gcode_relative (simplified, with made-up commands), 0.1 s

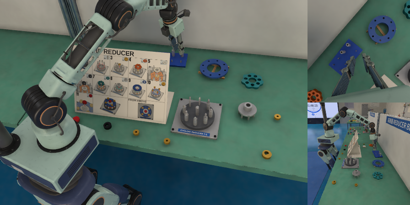R 707 -134 123, 21 -8 -97, -33 -94 0, 28. Base. Camera -341 -643 1024, 57 37 -74, 47 -88 -8

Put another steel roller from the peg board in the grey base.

G91 G1 X14.3 Y16.2 Z-7.5 A0.2 B-0.4 C1.9 S27.7
